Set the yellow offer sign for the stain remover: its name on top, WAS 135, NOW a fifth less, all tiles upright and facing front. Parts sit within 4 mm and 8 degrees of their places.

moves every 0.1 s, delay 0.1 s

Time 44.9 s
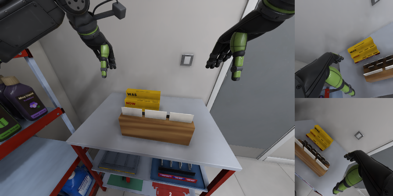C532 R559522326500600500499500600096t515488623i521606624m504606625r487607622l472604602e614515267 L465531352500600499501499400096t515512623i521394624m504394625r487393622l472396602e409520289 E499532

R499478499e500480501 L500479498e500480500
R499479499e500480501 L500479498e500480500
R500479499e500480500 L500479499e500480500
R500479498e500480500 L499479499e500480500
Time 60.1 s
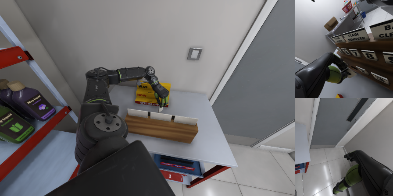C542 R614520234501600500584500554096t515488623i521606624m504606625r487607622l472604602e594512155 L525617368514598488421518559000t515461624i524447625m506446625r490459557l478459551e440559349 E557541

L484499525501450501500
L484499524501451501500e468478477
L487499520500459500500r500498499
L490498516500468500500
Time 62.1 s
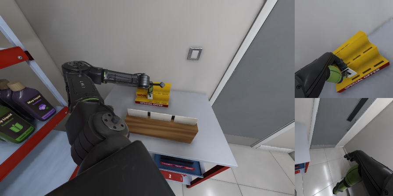C541 R614520234501600500584500554096t515488623i521606624m504606625r487607622l472604602e594512155 L509618396503599513481513403000t516461624i524447625m506446625r490457556l478458550e431550344 E557541

L500500498
hold
hold
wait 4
L499501499499499501500
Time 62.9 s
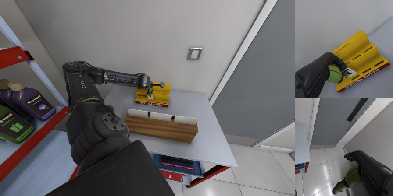C541 R614520234501600500584500554096t515488623i521606624m504606625r487607622l472604602e594512155 L509618397503599513481513403000t516461624i524447625m506446625r490457556l478458550e432550344 E557541

L499504499499498502500
L499507500499498502500
L499509500499498502500
L499509499
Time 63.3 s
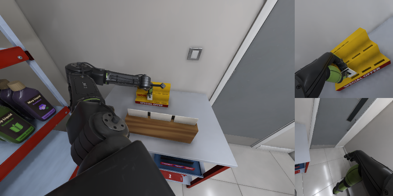C541 R614520234501600500584500554096t515488623i521606624m504606625r487607622l472604602e594512155 L508622397500599511484511402000t516461624i524447625m506446625r490457556l478458550e433552345 E557541

L500508498
L500506499
L500504499500500500500
L500503499
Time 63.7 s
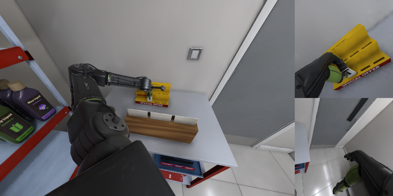C541 R614520234501600500584500554096t515488623i521606624m504606625r487607622l472604602e594512155 L508625397499599511484510402000t516461624i524447625m506446625r490457556l478458550e434553346 E557541

L500503499
L500502499
hold
L499499498
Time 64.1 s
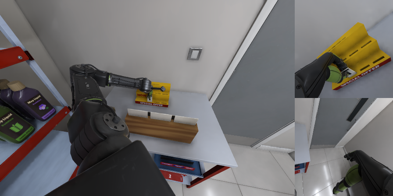C541 R614520234501600500584500554096t515488623i521606624m504606625r487607622l472604602e594512155 L508626397499599511484510402000t516461624i524447625m506446625r490457556l478458550e434554346 E557541

hold
hold
hold
L500502499502500500500
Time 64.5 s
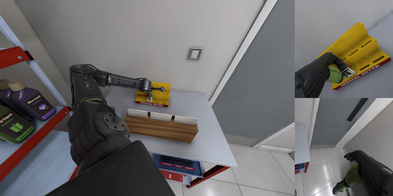C541 R614520234501600500584500554096t515488623i521606624m504606625r487607622l472604602e594512155 L508627397499599511484510402000t516461624i524447625m506446625r490457556l478458550e434554346 E557541

L500506498503500499500t501493498i499503499m500503499
L500506498503500499500t500498500i500501500m500501500
L500503498t500501500i500499500m500499500
L500501499501500500500t500503500i500497500m500497500
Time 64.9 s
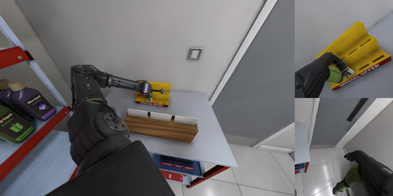C541 R614520234501600500584500554096t515488623i521606624m504606625r487607622l472604602e594512155 L508629397500599514484514402002t516462625i524446626m507445625r490457556l478458550e435554346 E557541

L500499499501500500500t500504500i500496500m500496500
Lt500503500i500497500m500497500
Lt500501500i500498500r500502504l500501503
hold
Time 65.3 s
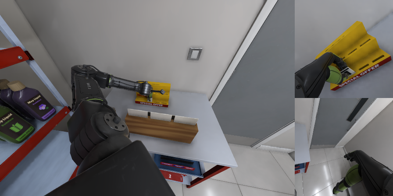C541 R614520234501600500584500554096t515488623i521606624m504606625r487607622l472604602e594512155 L508629397500599515484515402009t515466625i524442626m507441625r490457557l478458551e435554346 E557541

Lr500501503l501502506
L499493499r500500502
L499486498t500502500i500497500m500497500r500500502l501502503
L500476498500501500500l500500502
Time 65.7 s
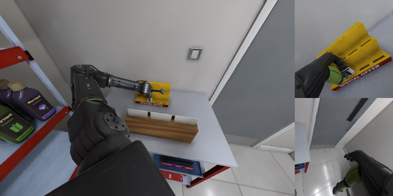C542 R614520234501600500584500554096t515488623i521606624m504606625r487607622l472604602e594512155 L508627397500599515484515402010t516466625i524441626m507441625r490459561l479461557e434553346 E557541

L500468498500503500500r500500502l500500502
L501469497500509500500r500500502l500500502
L503476495500516500500r500500502
L507485492501525499500r500500502
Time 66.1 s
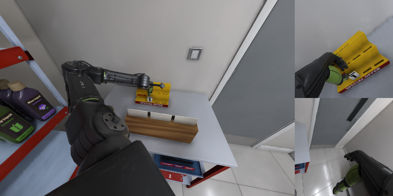C541 R614520234501600500584500554096t515488623i521606624m504606625r487607622l472604602e594512155 L509616396502599515475515404013t515467625i524439626m507438625r490459563l478461559e431549344 E557541

L510493489501532499500r500500502
L513498485500535500500
L516500484500535500500r500501501
L517499484500533499500r500501501
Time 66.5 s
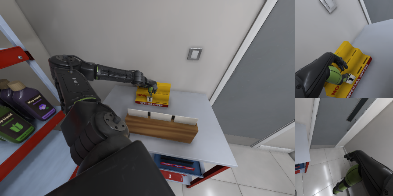C541 R614520234501600500584500554096t515488623i521606624m504606625r487607622l472604602e594512155 L515614390510599512430515431013t515467625i524439626m507438625r490459565l478461559e427541339 E557541

L516498486500528499500
L515498487501525499500
L514499486501523499500
L514499485500523499500e502522506
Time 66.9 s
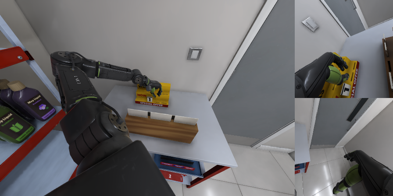C541 R614520234501600500584500554096t515488623i521606624m504606625r487607622l472604602e594512155 L521614385515599508409517462013t515467625i524439626m507438625r490460566l479461559e429541341 E557541

L519500482499528500500
L524499478500534499500
L527499475500539499500
L531499472500544499500
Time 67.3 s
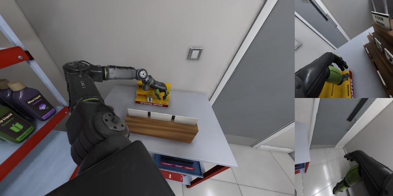C541 R614520234501600500584500554096t515488623i521606624m504606625r487607622l472604602e594512155 L530614377518598501402518501013t515467625i524439626m507438625r490460566l479461559e432550344 E557541

L535498470500547499500
L535499470500548499500e559538522
L534499470499548500500e571531519
L533499471499548501500e579524513
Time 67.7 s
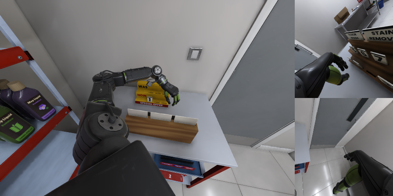C542 R614521234501600500584500554096t515488623i521606624m504606625r487607622l472604602e594512155 L546614363514598486432520570013t515467625i524439626m507438625r490460566l479461559e459569355 E557541

L532499471500548501500e582516505
L528499474500546500500e580508498
L524499478499542500500e572501491
L518499483500534501500e560496489
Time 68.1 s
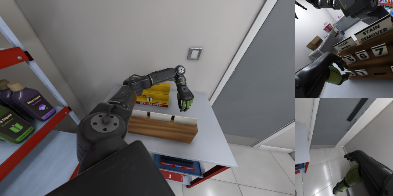C542 R614521234501600500584500554096t515488623i521606624m504606625r487607622l472604602e593512155 L558614352502598479492521597013t515467625i524439626m507438625r490460566l479461559e492574355 E557541

L512499487500526501500e545493489
L506500492500517501500e529492492
L503501495500509500500e517494496
L501501498500504500500e507496497
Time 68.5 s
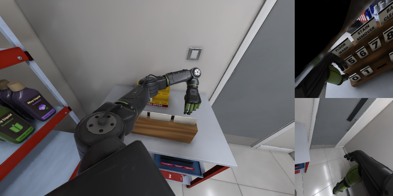C541 R613521234501600500584500554096t515488623i521606624m504606625r487607622l472604602e593512155 L562614348495598479519521596013t515467625i524439626m507438625r490460566l479461559e505571352 E557541

L499501499e504498499
hold
hold
hold
hold
